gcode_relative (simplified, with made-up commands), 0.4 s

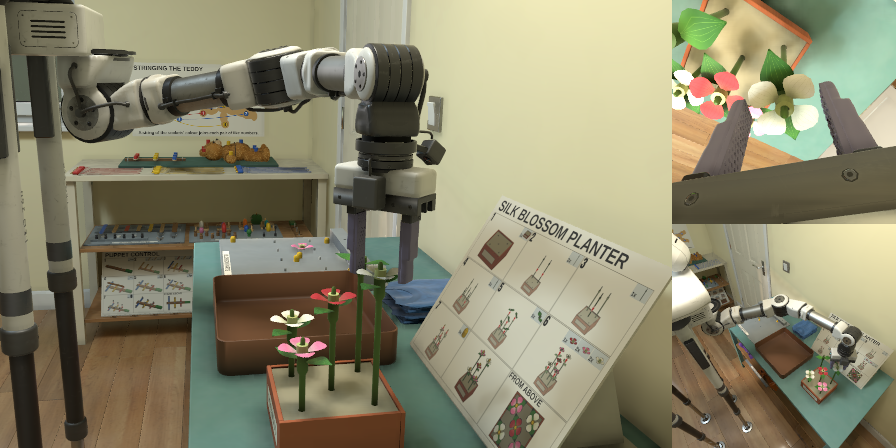R 630 -532 238, 0 -1 -100, 72 -70 0, 55. Base. Camera 434 -1248 466, 19 95 -23, 98 -19 2

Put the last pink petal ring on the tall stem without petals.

G91 G1 X-0.4 Y14.9 Z36.3 A0.0 B0.0 C2.0 S55.1
